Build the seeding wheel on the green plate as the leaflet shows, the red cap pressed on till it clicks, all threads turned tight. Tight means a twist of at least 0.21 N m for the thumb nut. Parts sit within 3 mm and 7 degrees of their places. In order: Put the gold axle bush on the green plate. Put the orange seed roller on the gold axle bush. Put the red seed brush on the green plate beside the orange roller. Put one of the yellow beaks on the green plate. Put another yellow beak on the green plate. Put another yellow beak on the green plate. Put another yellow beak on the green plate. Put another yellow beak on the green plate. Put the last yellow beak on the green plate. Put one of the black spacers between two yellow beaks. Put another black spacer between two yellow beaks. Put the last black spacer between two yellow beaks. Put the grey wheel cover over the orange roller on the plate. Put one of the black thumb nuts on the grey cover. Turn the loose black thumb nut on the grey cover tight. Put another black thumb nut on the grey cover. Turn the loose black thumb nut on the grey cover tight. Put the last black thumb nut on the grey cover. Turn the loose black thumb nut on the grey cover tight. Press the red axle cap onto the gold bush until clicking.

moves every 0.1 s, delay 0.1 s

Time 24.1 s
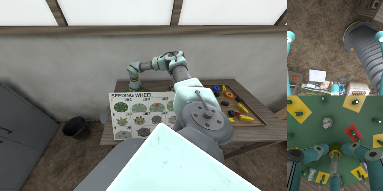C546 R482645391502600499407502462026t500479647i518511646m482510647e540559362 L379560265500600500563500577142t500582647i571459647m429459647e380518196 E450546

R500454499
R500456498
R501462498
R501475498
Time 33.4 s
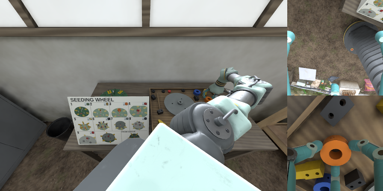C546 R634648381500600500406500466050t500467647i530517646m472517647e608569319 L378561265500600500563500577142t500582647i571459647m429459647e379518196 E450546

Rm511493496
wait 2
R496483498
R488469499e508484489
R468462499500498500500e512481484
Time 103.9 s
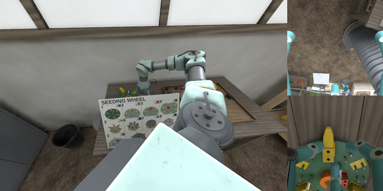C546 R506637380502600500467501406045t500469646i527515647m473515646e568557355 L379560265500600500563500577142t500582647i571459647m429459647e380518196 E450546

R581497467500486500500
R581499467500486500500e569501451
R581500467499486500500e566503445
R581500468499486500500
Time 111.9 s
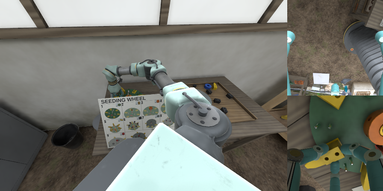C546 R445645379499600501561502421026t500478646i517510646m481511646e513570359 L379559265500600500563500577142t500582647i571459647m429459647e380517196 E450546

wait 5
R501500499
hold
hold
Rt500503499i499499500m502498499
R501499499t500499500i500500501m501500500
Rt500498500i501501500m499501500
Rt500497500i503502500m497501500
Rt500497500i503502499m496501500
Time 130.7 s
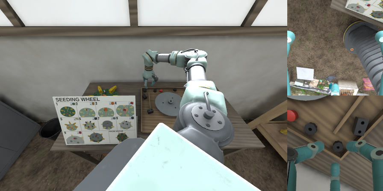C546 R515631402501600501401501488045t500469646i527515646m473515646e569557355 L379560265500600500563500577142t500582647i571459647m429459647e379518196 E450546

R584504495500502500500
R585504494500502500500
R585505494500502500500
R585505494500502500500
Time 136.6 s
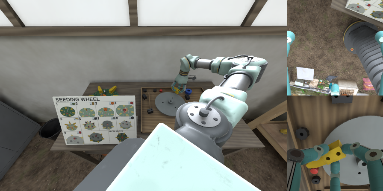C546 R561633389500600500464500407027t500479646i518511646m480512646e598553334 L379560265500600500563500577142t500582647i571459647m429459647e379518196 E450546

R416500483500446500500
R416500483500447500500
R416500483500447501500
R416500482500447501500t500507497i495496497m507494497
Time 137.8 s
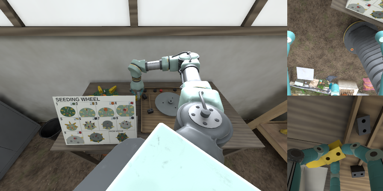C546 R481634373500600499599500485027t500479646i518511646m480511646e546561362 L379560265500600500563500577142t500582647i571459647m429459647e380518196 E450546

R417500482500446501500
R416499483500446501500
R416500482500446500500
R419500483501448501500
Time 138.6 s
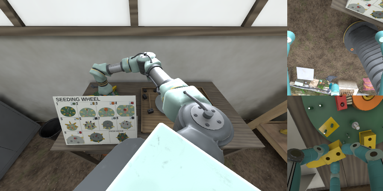C546 R431636363500600499558500582027t500479646i518511646m480511646e498561356 L379560265500600500563500577142t500582647i571459647m429459647e380518196 E450546

R490509497
R497504498499496501500
R500500499
Ri496496499
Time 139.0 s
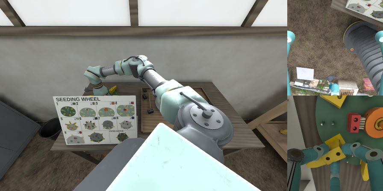C546 R427639362500600497548502587027t500479646i518511646m480511646e495563355 L379560265500600500563500577142t500582647i571459647m429459647e380518196 E450546

hold
hold
R502500501
R502502502500500499500
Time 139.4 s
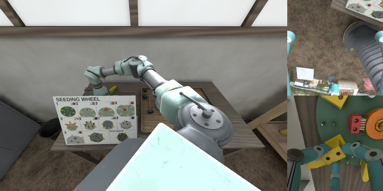C546 R426639362500600497548503588027t500479646i519510646m481511646e495563355 L379560265500600500563500577142t500582647i571459647m429459647e380518196 E450546

R502505502
R502508501
R502512499
R501514499
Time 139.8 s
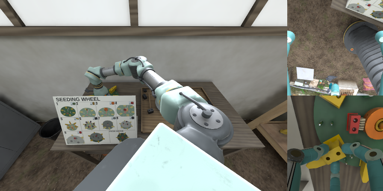C546 R427641363500600497548502588027t500479646i519510646m481511646e494564354 L379560265500600500563500577142t500582647i571459647m429459647e380518196 E450546

R501514499
R501511499
hold
hold
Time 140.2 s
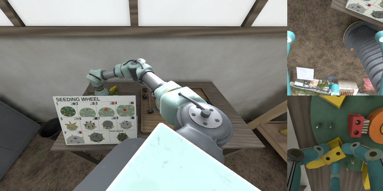C546 R427646363501600497548502588027t500479646i519510646m481511646e494567354 L379560265500600500563500577142t500582647i571459647m429459647e380518196 E450546

hold
Rt500506498i496498499m505495498
Rt500502499i499499499m502498499
Rt500499500i501500500m499500500
Rt500498500i502501500m498501500
Rt500497500i503502500m497502500
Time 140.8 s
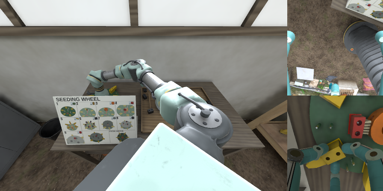C546 R427646363500600497548502588030t500478647i520511646m479512646e494567354 L379560265500600500563500577142t500582647i571459647m429459647e380518196 E450546

Rt500497500i503502500
hold
Rt500498500i502501500
hold
Rt500499500
R501495499t500499500
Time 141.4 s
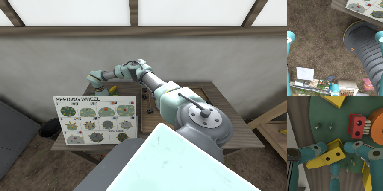C546 R427647363501600497548502588037t500474647i523513646m477514646e494567354 L379560265500600500563500577142t500582647i571459647m429459647e380518196 E450546

R504481500500501500500
R511467501500503500500t500496500i504502500m496502500
R531462503500508500500t500496500
R553466506500514500500i503502500
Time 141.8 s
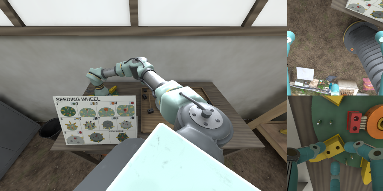C546 R430639364500600497551502586043t500471647i526514646m474515646e498562356 L379560265500600500563500577142t500582647i571459647m429459647e380518196 E450546

R571477508500518500500
R580485509500521500500
R584493509500522500500
R584497509500522499500
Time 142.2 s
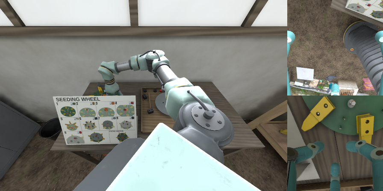C546 R453633367499600498568502574046t500469647i527515646m473516647e522558362 L379560265500600500563500577142t500582647i571459647m429459647e380518196 E450546

R584499509500522499500
R584500509500522499500
R584500508500523499500
R584500508500523499500
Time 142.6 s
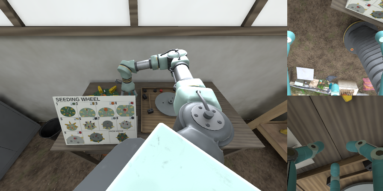C546 R479634371499600498584502555046t500469647i527515646m473516647e548558361 L379560265500600500563500577142t500582647i571459647m429459647e380518196 E450546

R584500509500523499500
R584500509500522499500
R584500509500522499500
R583500509500522499500
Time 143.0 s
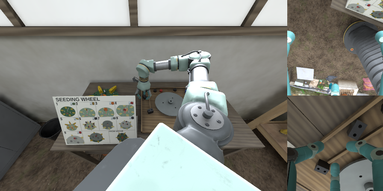C546 R506634374499600498595501533046t500469647i527515646m473516647e571557354 L379560265500600500563500577142t500582647i571459647m429459647e379518196 E450546

R583499509501522499500
R583499509501522499500
R584500508501523499500
R584500509501523499500e543496462
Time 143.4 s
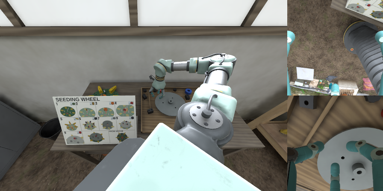C546 R532635378500600499600500509046t500469647i527515646m473516647e589556342 L379560265500600500563500577142t500582647i571459647m429459647e379518196 E450546

R584500509501523499500e539498463
R584500509500522499500e533500464 Le500502503
R583500509500522500500
R583501509501522500500
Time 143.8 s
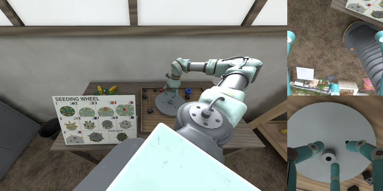C546 R558635382500600499599500484046t500469647i527515646m473516647e601555330 L379559265500600500563500577142t500582647i571459647m429459647e379518197 E450546

R581504508501522499500
R579507508501521499500e513502481 Le499501502
R568513507501518499500e507506490
R554519505501514499500e503508495
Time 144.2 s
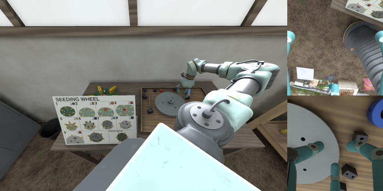C546 R583638385500600500592500461046t500469647i527515646m473516647e607555323 L379560265500600500563500577142t500582647i571459647m429459647e379519197 E450546

R535524503501509499500e498509503
R518525501e496510506
R507518500
hold
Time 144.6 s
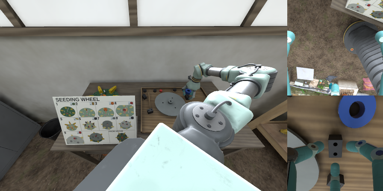C546 R592646387500600500589500454046t500469647i527515646m473516647e606558323 L378560265500600500563500577142t500582647i571459647m429459647e379519197 E450546

hold
R500499498500500500500
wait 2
R498498498
R498498498500500501500t500504500i497498500m503498500
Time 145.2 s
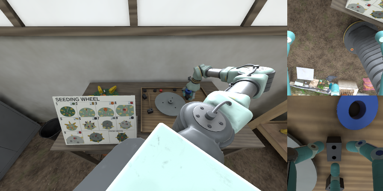C546 R592646387501600500589500454046t500469647i527515646m473516647e606558324 L379560265500600500563500577142t500582647i571459647m429459647e379519197 E450546

R498498498t500505500i496498500m504498500
R499498498t500505500i496498500m504498500
Rt500505500i496498500m504498500
Rt500505500i496498500m504498500
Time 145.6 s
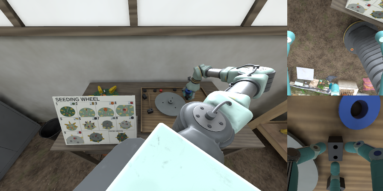C546 R591646386500600500589500454037t500474647i523513646m476514647e606558324 L379560265500600500563500577142t500582647i571459647m429459647e379519197 E450546

Rt500505500i496498500m504497500
Rt500505500i496498500m504497500
Rt500500499i500499500m504497500
Rt500502499i498498499m501499499
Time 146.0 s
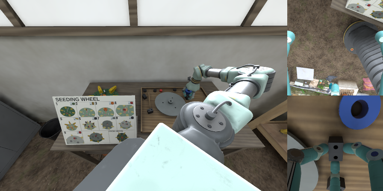C546 R591646386500600500589500454029t500479647i520512647m480511647e606558324 L379560265500600500563500577142t500582647i571459647m429459647e379519197 E450546

Rt500505498i494496497m505497497
R500496498t500507498i492495497m506497497
R497482498
R490467497i493495497
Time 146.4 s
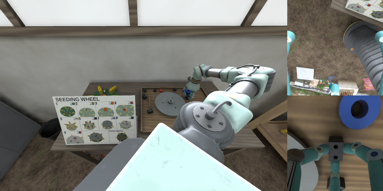C546 R591645386500600500589500454027t500480646i520512647m482511646e607558323 L379560265500600500563500577142t500582647i571459647m429459647e379519197 E450546

R470460494
R448463491e498490504
R429473488e492497512
R419483487e486501520
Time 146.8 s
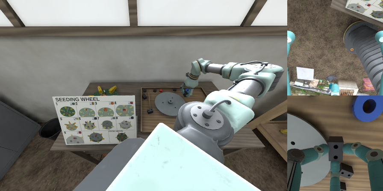C546 R578634384500600500589500454027t500480647i520512647m482511646e607554323 L378560265500600500563500577142t500582647i571459647m429459647e379519197 E450546

R416491486e480503527
R415496486e474504533
R415498485
R415499485
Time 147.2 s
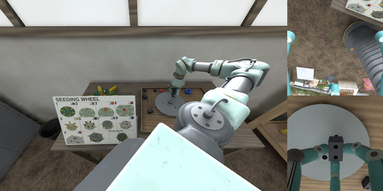C546 R551633380500600500589500454027t500480647i520512647m482511646e600555332 L379560265500600500563500577142t500582647i571459647m429459647e379519197 E450546

R415499485500501500500
R415500485
R415500485
R415500485
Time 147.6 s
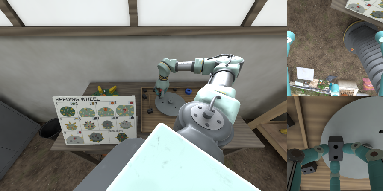C546 R524633376500600500588500453027t500480647i520512647m482511646e586556345 L379560265500600500563500577142t500582647i571459647m429459647e379519197 E450546

R415500485e434503540
R415500485e428501537
R415499485
R415499485
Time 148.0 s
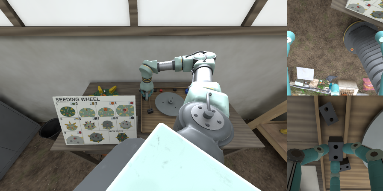C546 R497634371500600500588499453027t500480647i520512647m482511646e564557357 L379560265500600500563500577142t500582647i571459647m429459647e379519196 E450546

R415499485
R415500485
R415500485500501501500
R415500485
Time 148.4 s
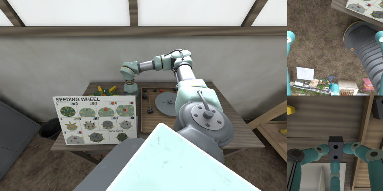C546 R471634367501600500588499453027t500480647i520512647m482511646e539559362 L379560265500600500563500577142t500582647i571459647m429459647e379519196 E450546

R415500485
R415499485
R415500484
R416500484
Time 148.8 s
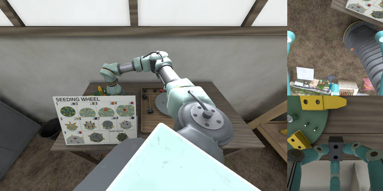C546 R444635362500600499588499452027t500480647i520512647m482511646e513561361 L379560265500600500563500577142t500582647i571459647m429459647e380519196 E450546

R420501485
R427502487
R445507490
R463511493i493494497
